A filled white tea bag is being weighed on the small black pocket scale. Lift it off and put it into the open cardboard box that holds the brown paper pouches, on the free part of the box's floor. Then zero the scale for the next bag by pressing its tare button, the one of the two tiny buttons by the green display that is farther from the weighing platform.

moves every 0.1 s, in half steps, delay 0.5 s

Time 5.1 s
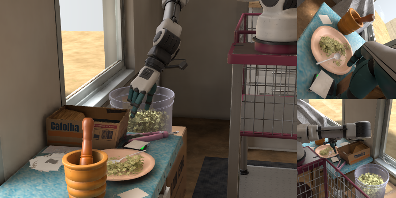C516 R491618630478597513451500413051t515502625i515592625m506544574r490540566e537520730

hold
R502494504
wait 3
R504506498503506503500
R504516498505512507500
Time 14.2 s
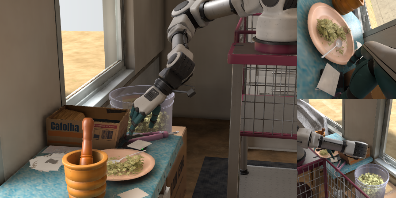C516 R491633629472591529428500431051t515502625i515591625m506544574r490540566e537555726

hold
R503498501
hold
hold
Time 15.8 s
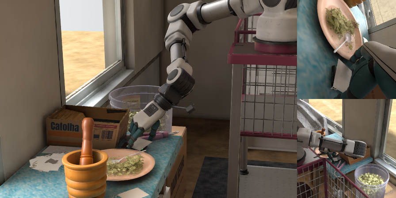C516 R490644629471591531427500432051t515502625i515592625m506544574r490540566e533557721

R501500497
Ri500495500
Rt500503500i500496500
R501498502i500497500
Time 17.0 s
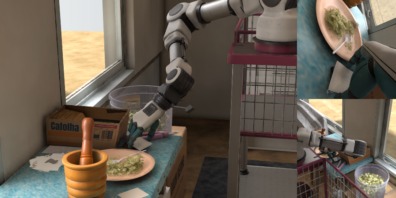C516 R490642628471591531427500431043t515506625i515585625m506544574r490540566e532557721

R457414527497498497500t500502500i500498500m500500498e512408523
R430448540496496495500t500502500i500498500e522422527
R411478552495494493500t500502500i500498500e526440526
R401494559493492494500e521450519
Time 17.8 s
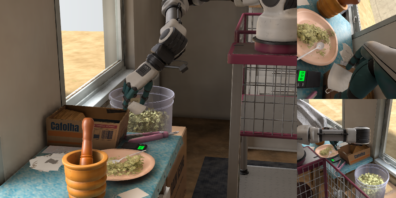C516 R483612633473592529429500430039t515508625i515580625m506544570r490540563e533531727

R451496529497496497500m500500501e490472487
R475496517e492486490
Re497496497
Rm500500501r500500501
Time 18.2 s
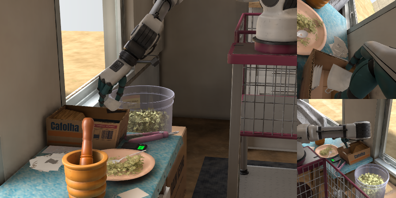C516 R463612645476594523432501427038t515509625i515580625m506544571r490540563e536521729

hold
hold
hold
hold
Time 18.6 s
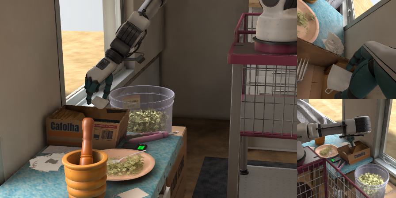C516 R454612650477595521434501425038t515509625i515580625m506544572r490540564e534514726

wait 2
R502516499498502501500
R503538501498506501500
R502562506e498572505
R503574507501504502500e500582504
R503582507e503586503
R503582507e504580498
R503568507e504566498
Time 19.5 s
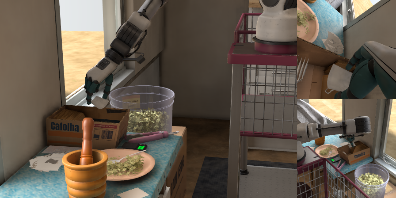C516 R454613649477595520433500425038t515509625i515580625m506544573r490540565e534516727

R505554507e504552498
R502538506e504538498
R502528504e503528497
R501514502
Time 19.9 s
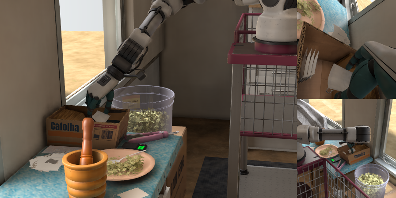C516 R454628650477595521431500427038t515509625i515580625m506544573r490540565e534531728

hold
R503498501
hold
hold
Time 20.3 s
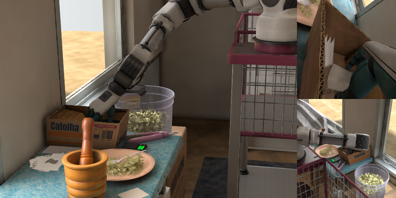C516 R454641652477595521431500427038t515509625i515580625m506544573r490540565e535542727

hold
hold
Rt500499500i500502500
Rt500494500i500508501m500500501r500500501
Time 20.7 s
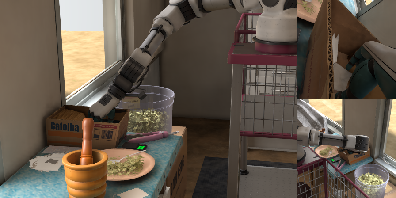C516 R454643652477595521431500427038t515509625i515580625m506544573r490540565e535544727

Rt500490500i500513500
Rt500491500i500512500m500500501r500500501
Rm500500501
hold
hold
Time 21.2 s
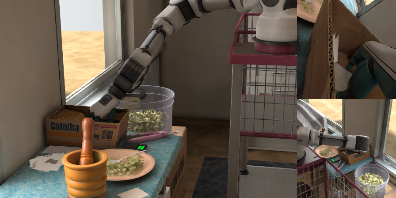C516 R454643652477595521431500427038t515509625i515580625m506544573r490540565e535544727

hold
hold
hold
R502482499
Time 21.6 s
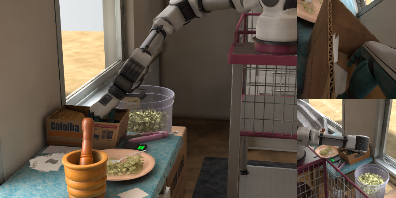C516 R454643652477595521431500427055t515499625i515594626m506544574r490540566e535544727

R501464497
R500442496e494456502
R500428494e494444502
R500414494e494430502
R500410494e495422498
R498418494e497428497
R500432496e498438494
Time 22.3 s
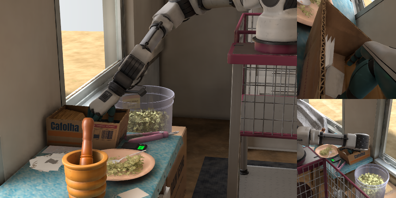C516 R454639652477595521431500427055t515499625i515594626m506544574r490540566e535541727

R501454497e498458494
R502478499e498482496
hold
hold
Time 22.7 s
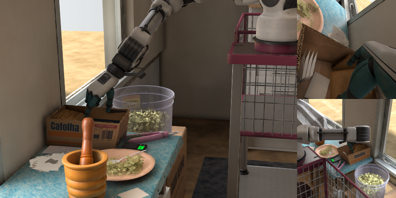C516 R454622650477595521431499427055t515499625i515594626m506544574r490540566e534528728

hold
hold
R501496502
hold
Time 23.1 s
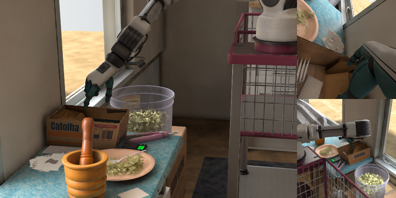C516 R454615649477595521431500427055t515499625i515594626m506544574r490540566e534519727

hold
R523492497
R548488491500502500500e518504516
R574484484500504496500e524506520
R588484478501508491500e520502516
R588486476503514486500e505492502
R583490476502522480500e489486489
R575494477503524475500e478482479
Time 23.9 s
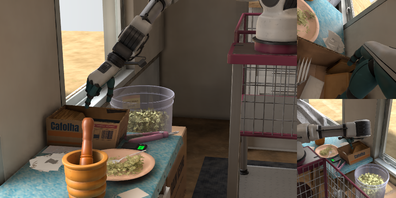C516 R456614649477595521431500428055t515499625i515594626m506544574r490540566e534519728

R569496479504526474500e474484474
R569498479506526474500e471486473
R568502480504526474500e471494473
R569516479504526474500e471508473
